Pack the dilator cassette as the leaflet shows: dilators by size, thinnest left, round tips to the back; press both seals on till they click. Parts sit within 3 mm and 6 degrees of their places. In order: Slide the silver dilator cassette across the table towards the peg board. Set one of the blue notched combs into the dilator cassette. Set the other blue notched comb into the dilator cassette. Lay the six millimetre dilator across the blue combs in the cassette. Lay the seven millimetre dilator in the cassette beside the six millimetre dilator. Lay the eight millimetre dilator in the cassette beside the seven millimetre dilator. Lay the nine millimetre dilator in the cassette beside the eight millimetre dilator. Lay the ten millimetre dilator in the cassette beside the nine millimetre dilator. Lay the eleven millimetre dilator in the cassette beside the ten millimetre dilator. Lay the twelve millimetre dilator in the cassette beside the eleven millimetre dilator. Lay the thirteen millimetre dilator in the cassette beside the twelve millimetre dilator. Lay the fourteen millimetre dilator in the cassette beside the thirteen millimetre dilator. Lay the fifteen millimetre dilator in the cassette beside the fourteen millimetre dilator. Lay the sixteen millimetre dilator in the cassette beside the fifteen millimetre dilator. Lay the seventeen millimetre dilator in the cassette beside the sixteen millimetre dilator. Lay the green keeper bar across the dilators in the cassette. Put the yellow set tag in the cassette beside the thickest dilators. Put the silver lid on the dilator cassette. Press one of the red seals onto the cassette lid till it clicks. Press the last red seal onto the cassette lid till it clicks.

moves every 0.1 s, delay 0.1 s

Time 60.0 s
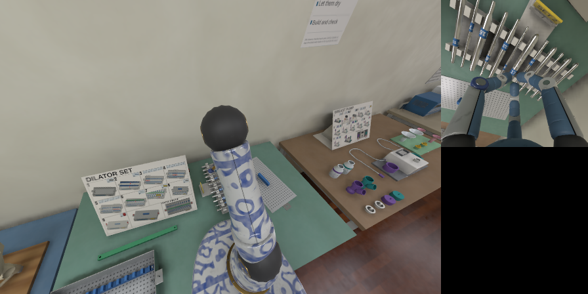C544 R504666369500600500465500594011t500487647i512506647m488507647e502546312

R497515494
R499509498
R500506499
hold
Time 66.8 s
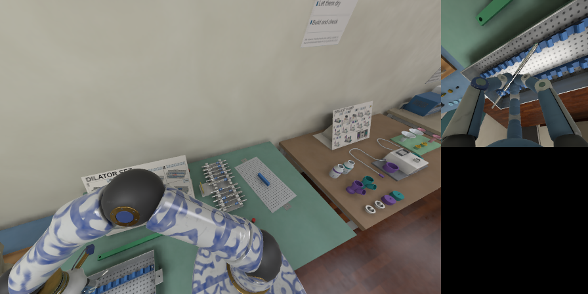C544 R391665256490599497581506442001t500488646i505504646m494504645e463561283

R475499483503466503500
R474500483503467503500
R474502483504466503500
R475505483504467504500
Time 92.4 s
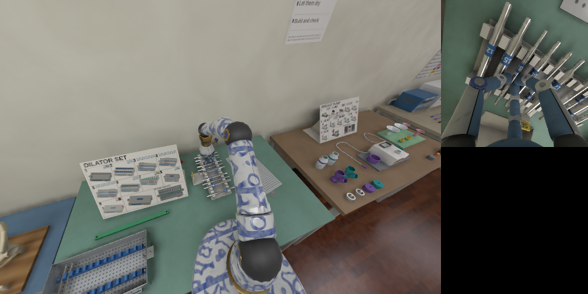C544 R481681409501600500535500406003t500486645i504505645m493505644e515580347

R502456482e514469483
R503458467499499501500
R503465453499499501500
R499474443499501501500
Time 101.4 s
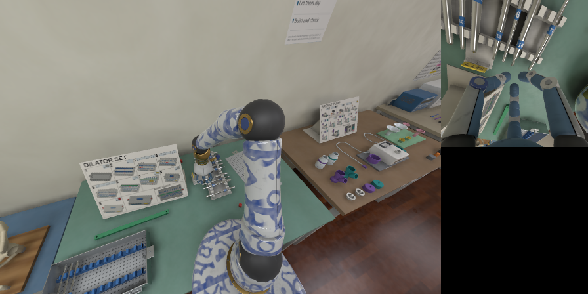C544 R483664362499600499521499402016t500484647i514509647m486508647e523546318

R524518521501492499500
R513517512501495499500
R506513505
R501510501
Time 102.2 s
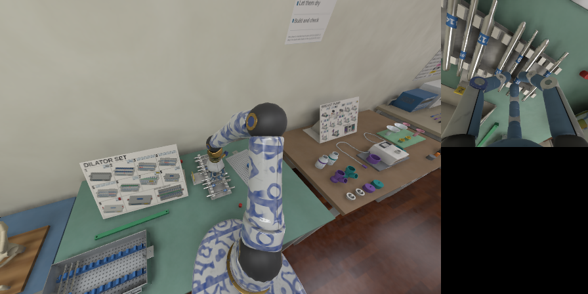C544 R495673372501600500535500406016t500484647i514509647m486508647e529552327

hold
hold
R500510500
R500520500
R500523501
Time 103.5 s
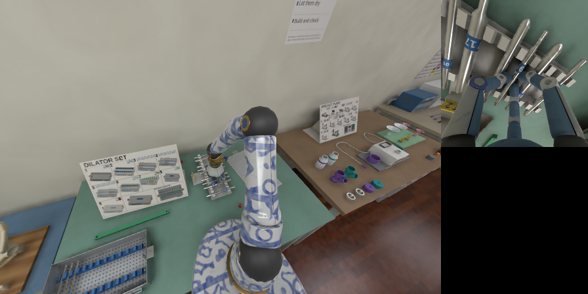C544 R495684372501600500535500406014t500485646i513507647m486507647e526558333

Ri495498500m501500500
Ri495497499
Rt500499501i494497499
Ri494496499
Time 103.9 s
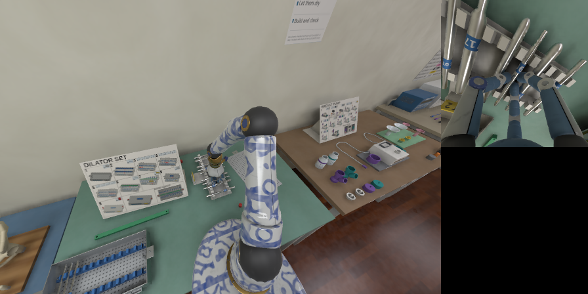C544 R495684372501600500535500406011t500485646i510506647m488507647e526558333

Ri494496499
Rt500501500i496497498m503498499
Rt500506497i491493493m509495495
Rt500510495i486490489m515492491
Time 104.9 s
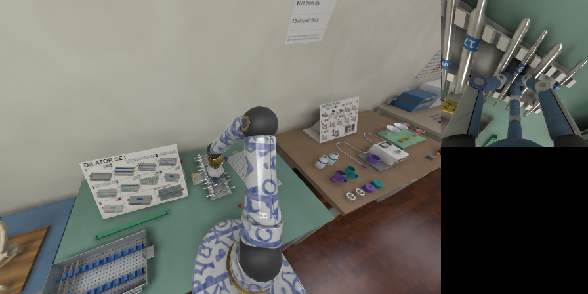C544 R495684372501600500535500406004t500486646i504505645m493506645e526558333

R500482500
R498470498500501500500
R494462493500502500500
R485465485499505500500
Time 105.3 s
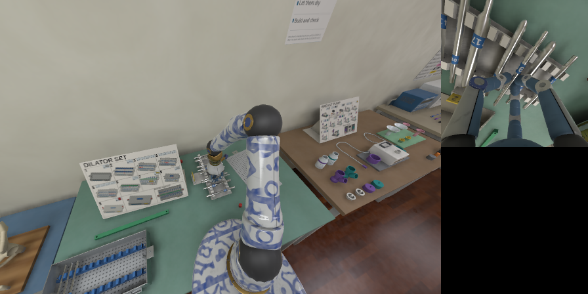C544 R495677372501600500534500406004t500486646i504506646m493506645e528554329

R473473474499509501500
R463483466499512501500
R458491460499514501500
R456496459498515502500
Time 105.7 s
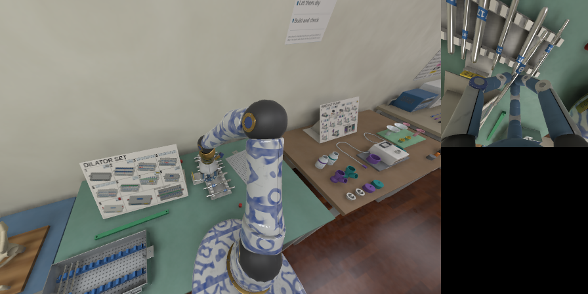C544 R484665362500600500523500403004t500486646i504505646m493506645e524546319

R454498458498516502500
R454498458498516502500
R453498458498516502500
R453499459498517502500
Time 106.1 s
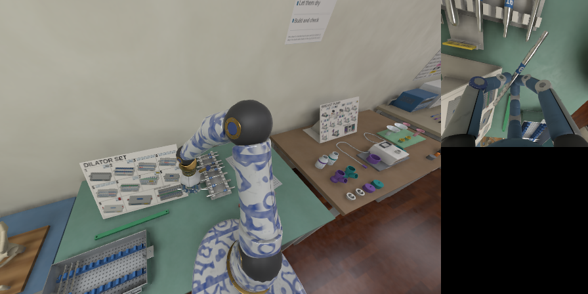C544 R465664344497600499500499400004t500486646i504505646m493505645e513544313

R453499459498517502500
R453499459498517501500
R453499458498517501500
R453499459498517502500
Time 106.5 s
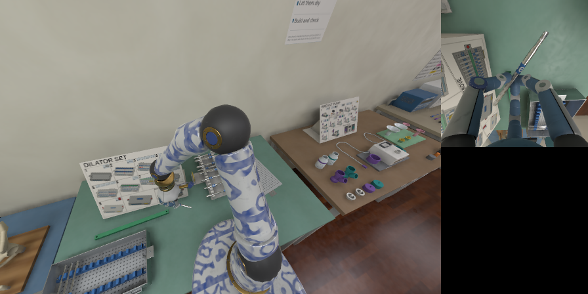C544 R444664327495600498475497403004t500486646i504505646m493505645e501544308

R453499459498517502500
R453499460498517502500
R453500459498517502500
R454500460498517502500
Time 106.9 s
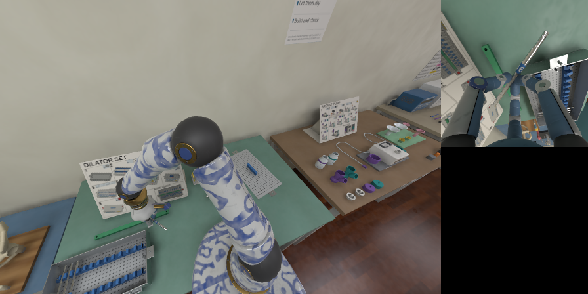C544 R424664309493600498452494413004t500486646i504505646m493505645e488547302

R453499460498517502500e468512479
R453499460497517502500
R453499459497517502500
R453500460497517502500
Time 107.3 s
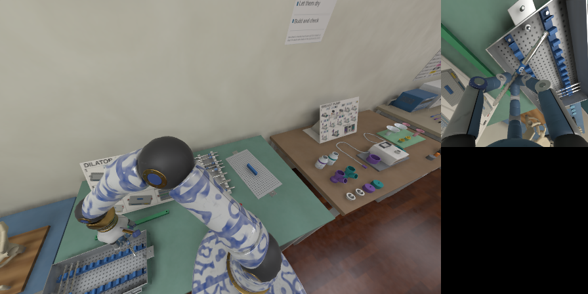C544 R403664292490599497431491428004t500486646i504505646m493505645e475553294

R452500460498517502500
R453501460498517502500
R454503461497517502500
R459508466497515502500
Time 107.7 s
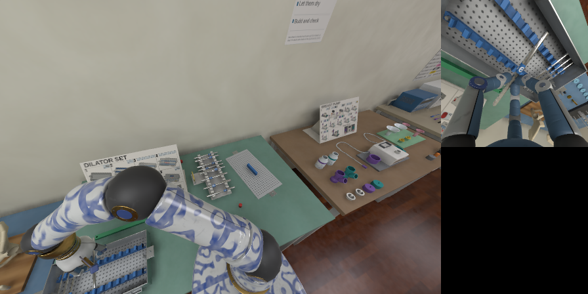C544 R383664275488599496416488447004t500486646i504505646m493505645e462563284

R469514474498511502500
R481517485499507501500
R490516494499504501500
R496512499
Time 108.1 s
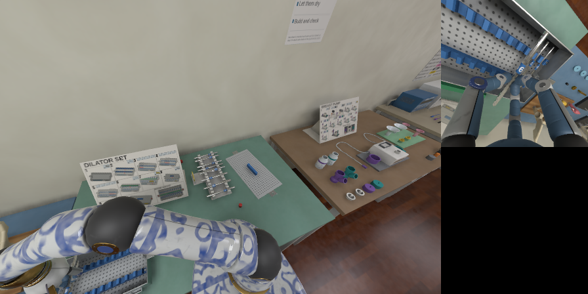C544 R369669263486599496408486463004t500486646i504505646m493505645e452576276

R499507501
R501504501
hold
hold
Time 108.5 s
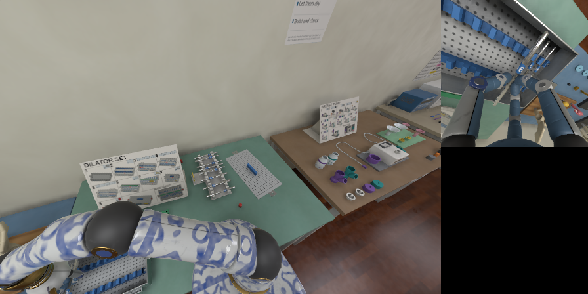C544 R368673262485599495408485464004t500486646i504505646m493505645e451578276

R500499500
hold
R500500500
hold
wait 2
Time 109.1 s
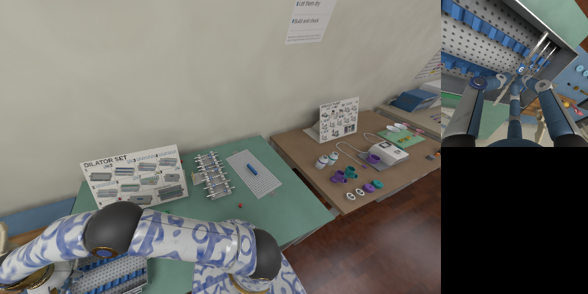C544 R368673262485599495408484464004t500486646i504505646m493505645e451578276

R501508500500498500500
R501517500500496500500
R501520500500496500500
R501518500
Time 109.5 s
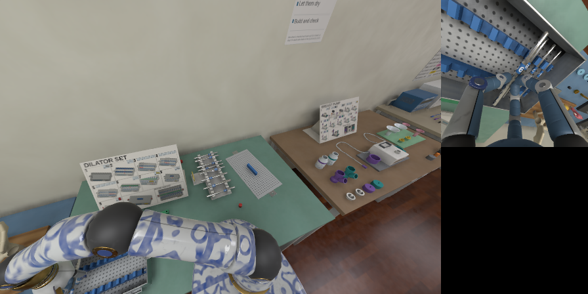C544 R368678262485599495409485461004t500486646i504505646m493505645e450580276

R501514499
R500508499
R500504500
Rt500509496i491492493m509494494
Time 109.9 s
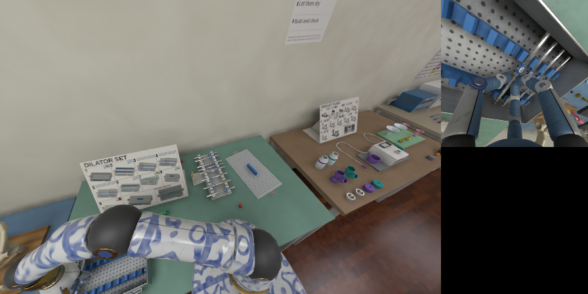C544 R369683262485599495410485460004t500486646i504506646m493505645e448583276

Rt500503499i497497498m503498498
R501499501t500499500i501500500m499500500
Rt500499500i501501500m499501500
Rt500498500i502500500m498501500
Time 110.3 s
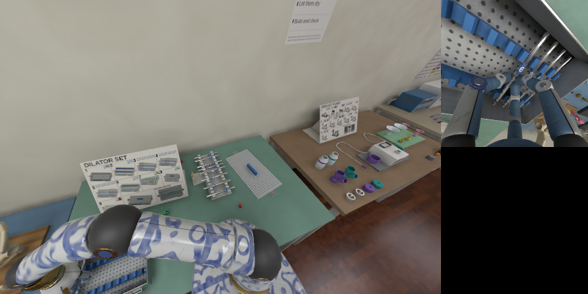C544 R369684262485599495410485460007t500485646i505507646m492506645e448583276

Rt500498500i502500500
Rm498500500
Rt500500499
Rt500502500i501499500
R501493500t500503500i501499499
R501480500
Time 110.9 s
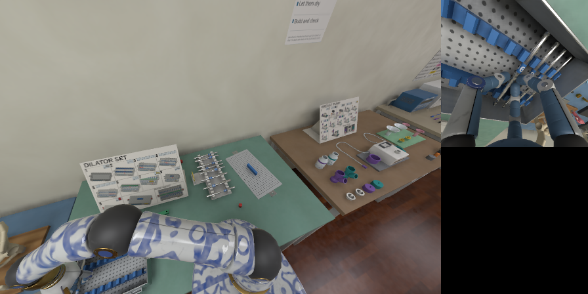C544 R369684262485599495410485460010t500483646i507508646m490507645e448583276

R501469500
R501463501t500499500i506502501m498501501
R507463507500502500500
R516466515500505499500i506501501m497501501
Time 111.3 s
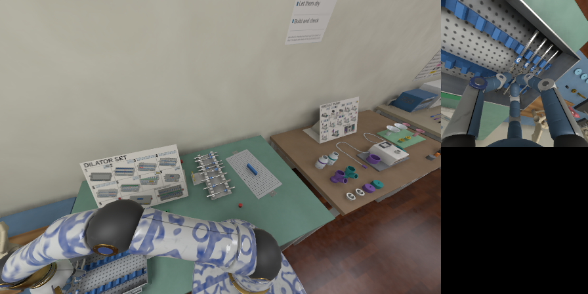C544 R369672262485599495410484460010t500485646i508507645m489507645e452577277

R527473526499508498500
R537483537499511498500
R544491544499514497500
R547495546499514497500
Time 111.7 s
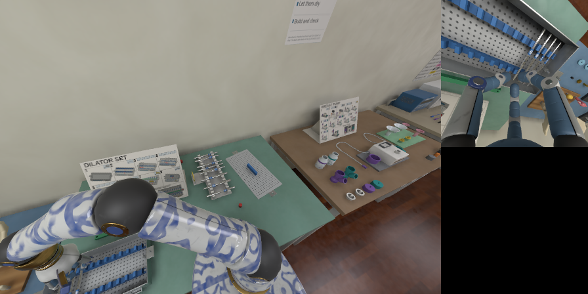C544 R380661273485599496406485471016t500484646i514508646m487508646e461563282

R547498546499514497500
R547499546499514497500
R547499546499515496500
R547499547499515496500
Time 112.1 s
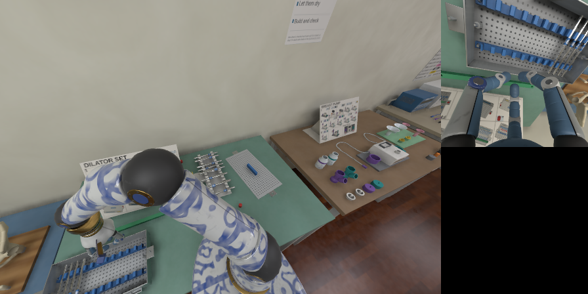C544 R400660292487599497401487491016t500484646i514508646m486508646e474552289

R547499547499514497500
R547499547499514497500
R547499546499514497500
R546499546499515497500
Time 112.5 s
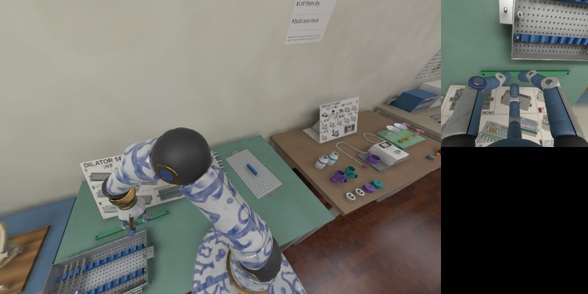C544 R420659312490599497401491513016t500484646i514508646m486508646e486546294

R546499547500515497500
R545499547500515497500
R545500548500515497500
R544501548500516497500
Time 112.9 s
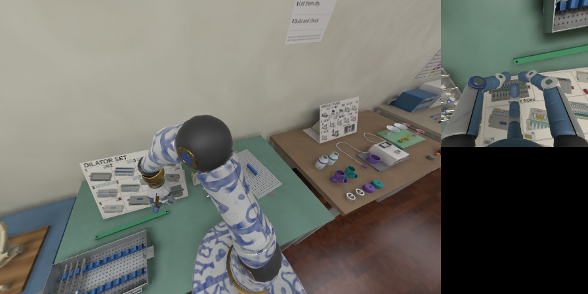C544 R440659331493600498406494534016t500484646i514508646m486508646e495543299

R543501549500517497500e508502512
R542501550500517498500e506505514
R540502550500518498500
R539503552500519497500
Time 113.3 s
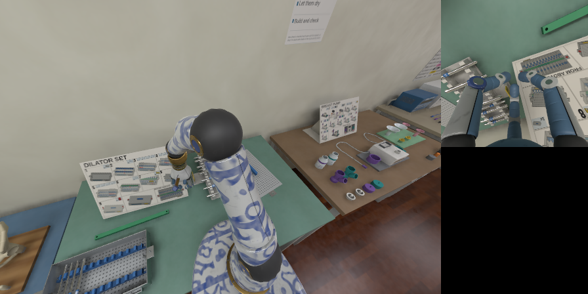C544 R459659352495600498417497556016t500484646i514508646m486508646e499543305

R537504553501519497500
R536505555501520498500
R533507556501521498500
R531511557501522498500
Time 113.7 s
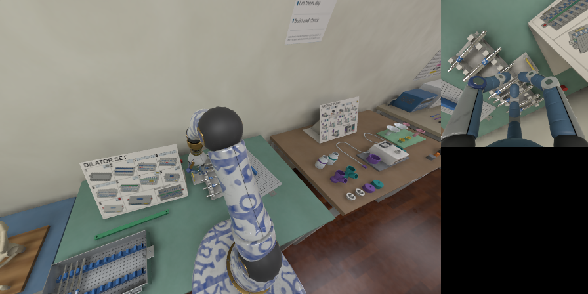C544 R475660375498600499436500577016t500484646i514508646m486508646e501549316

R524516550501520498500
R517522539502516499500
R510523525502510499500
R505519513501505499500
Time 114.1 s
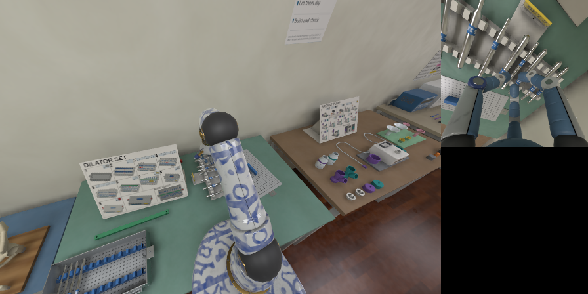C544 R486667395501600499461501592016t500484646i514508646m486508646e500560329

R501513505501502500500
R499509501
R499505500
hold
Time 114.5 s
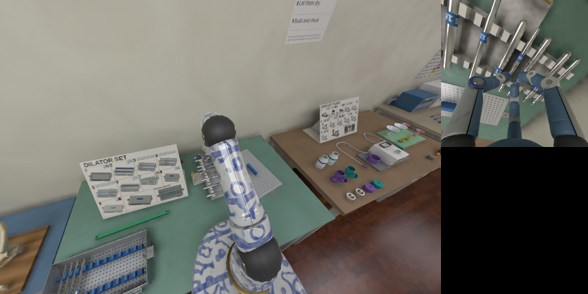C544 R487673399501600500465501594016t500484646i514508646m486508646e499565333

R500500500
hold
hold
hold
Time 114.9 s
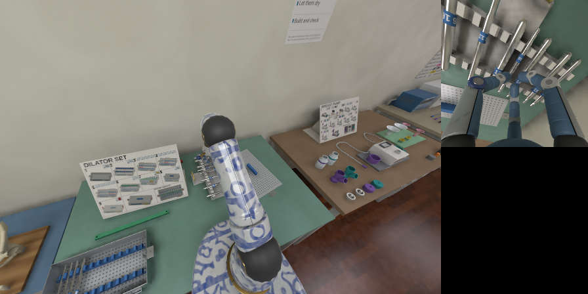C544 R487674399501600500465500594016t500484646i514508646m486508646e499565334

R499509499
R498518499501500501500
R499520499
R500518499
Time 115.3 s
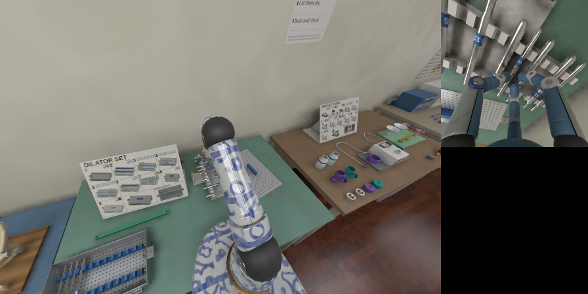C544 R487679399500600501465499594016t500484646i514508646m486508646e499567335

R500513500
R500507500
R500503500t500499501
hold
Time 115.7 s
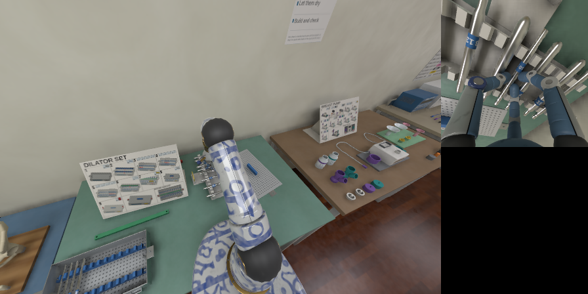C544 R487683399500600501465499594015t500485646i514508646m486508646e498569337

Rm499500501
Rt500498501i499499501m501499501
Ri497498501m503498501
Ri496498500m504498500
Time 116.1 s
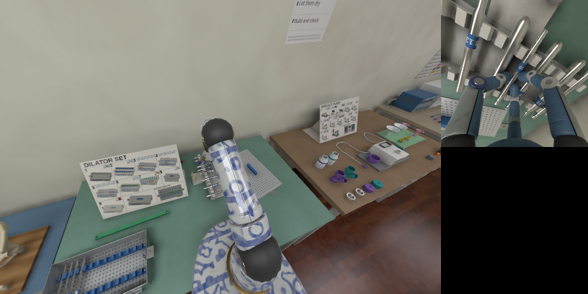C544 R487683399500600501465499594015t500485646i514508647m486508647e498569337

R500502499i495497500m505497500
Rt500499500i499500499m506497499
Rm506496499
Rm506496499
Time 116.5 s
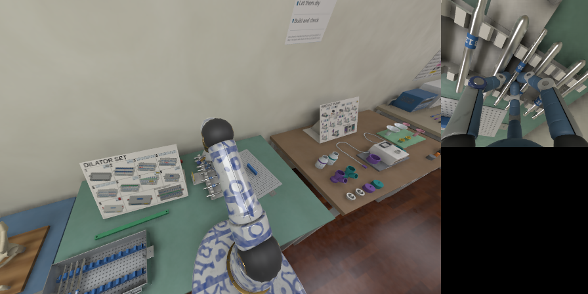C544 R487683399500600501465499594011t500484646i511507647m491507648e498569337

Rt500500501i498498499m502497498
Rt500505498i492495496m507494495
Rt500510495i486491492m512490490
Rt500512494i484490490m516488488
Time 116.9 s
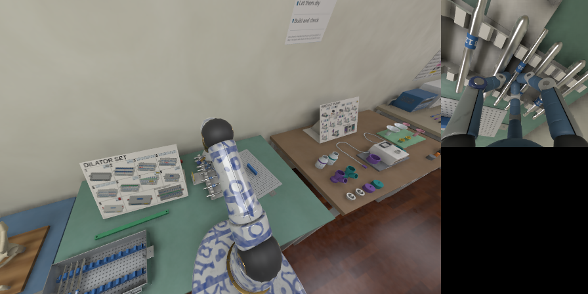C544 R487683399500600501465499594007t500485646i509507646m493506647e498570337

Rt500512494i488490492
Ri488491492
Rm514489490
hold
R501498500
R501487500
R500473498500499500500
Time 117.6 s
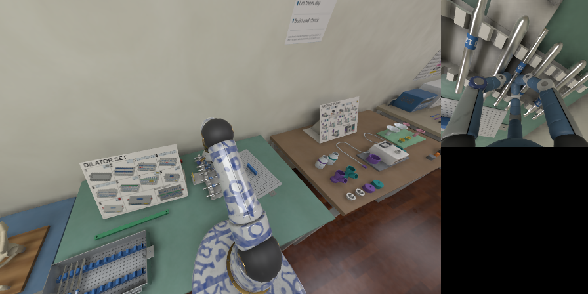C544 R487683399500600501465499594005t500485646i506506645m495506646e498570337

R497462492500496500500
R494459485500492500500
R489465470500486500500
R482473456499480501500
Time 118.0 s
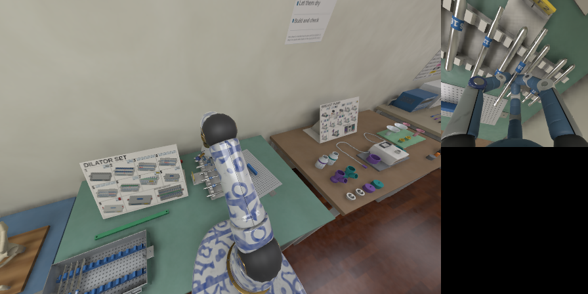C544 R486670396500600501460499592005t500485646i506506645m495506646e500561330

R475483447499477501500
R470490444499477501500
R467494443499478501500
R465496444499479502500
